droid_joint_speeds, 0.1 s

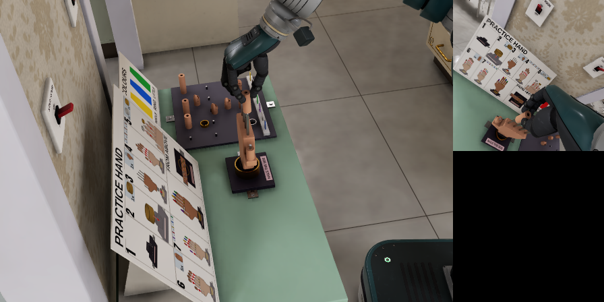R joints 110 22 -86 98 75 -84 67, 551 61 257, 1 0 -100, 98 18 1, 7, tips 14 35 124, 24 57 126, 5 58 125, -10 42 56, -22 42 51. Torso joints 598. Base. Camera 527 902 905, 6 -72 -69, -100 -3 -6

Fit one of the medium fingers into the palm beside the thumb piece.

[-0.04, 0.07, 0.00, 0.13, -0.11, 0.09, 0.12, 1.00, 0.000, 0.000, 0.000, 0.000, 0.000, 0.000, 0.000, 0.000, 0.000, 0.000, 0.000, 0.000, 0.000, 0.000, 0.000, 0.000, 0.000, 0.000, 0.00]
